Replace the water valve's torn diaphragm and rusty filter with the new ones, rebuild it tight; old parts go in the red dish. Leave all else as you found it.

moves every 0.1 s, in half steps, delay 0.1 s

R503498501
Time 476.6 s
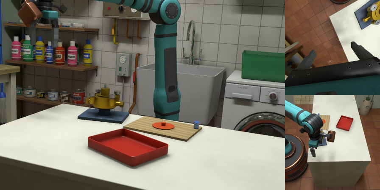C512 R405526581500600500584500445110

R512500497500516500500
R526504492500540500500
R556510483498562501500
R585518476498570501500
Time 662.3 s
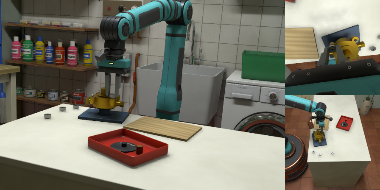C512 R476564548500600500404500526023

R500500500500374500500
R500498500500368500500
R502498502500368500500
R501498503499368502500
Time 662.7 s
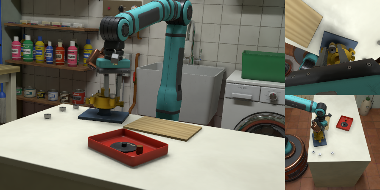C512 R476564548500600501411501455031

R501498503499368502500
R501496501499368501500
R501496502499368498500
R501496502499368498500
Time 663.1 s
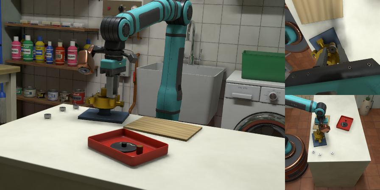C512 R476564548499600500471500404031

R500498502500368500500
R502498502498368500500
R502498502498368500500
R501498503498368499500
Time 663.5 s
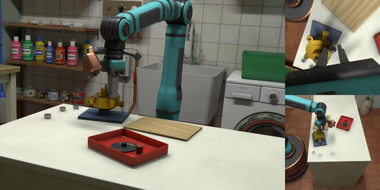C512 R476564548500600500550500413031

R500498500500368500500
R500498500500368500500
R501498502500368500500
R501498502500368500500
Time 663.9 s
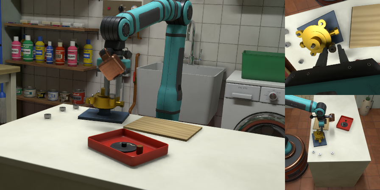C512 R476564548500600500597500477031

R500498502500366500500
R500498502500366500500
R501498502501368498500
R501498503501368498500
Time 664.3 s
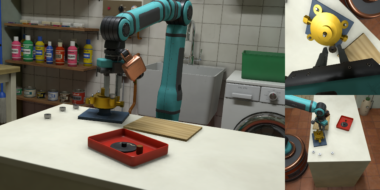C512 R476564548500600500588500547031

R502498501500368500500
R500498500500368500500
R501498502500368500500
R501498502500368500500
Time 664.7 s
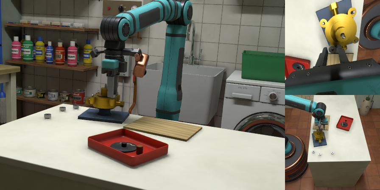C512 R476564548500600500517500599031

R500498502500368500500
R502498502500368500500
R502498501502388501500
R502498501502430501500
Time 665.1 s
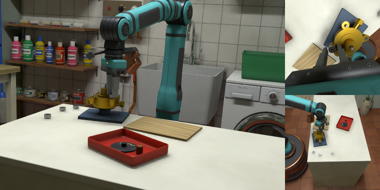C512 R476564548500600500440501580031

hold
hold
hold
R501498502500546500469
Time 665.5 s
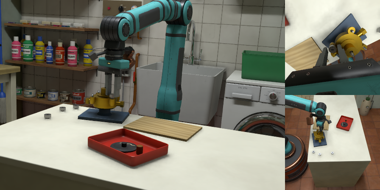C512 R476564548500600500424500565031

R501498502500592500500
R501498501500626500500
R502498501500632500500
R502498501500632500500
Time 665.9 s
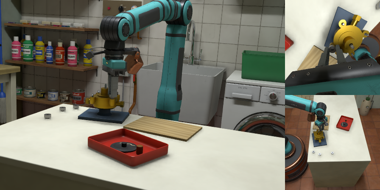C512 R476564548500600500468500595021

R502498502500632500500
R500498502500632500500
R500498502500632500500
R501498502500632500500
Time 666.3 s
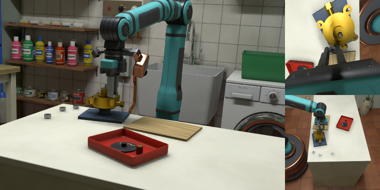C512 R476564548500600500538500592021

R501498502500632500500
R501498501500634500500
R502498501500634500500
R502498501500632500500
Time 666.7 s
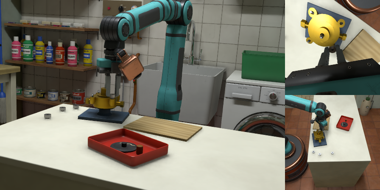C512 R476564548500600500597500526021

R500498500500632500500
R500498502500632500500
R500498502500632500500
R501498502500632500500
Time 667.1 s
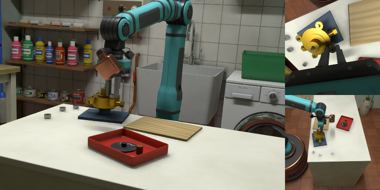C512 R476564548500600499585500447021

R501498502500632500500
R502498501500634500500
R502498501500632500500
R499498502500632500500
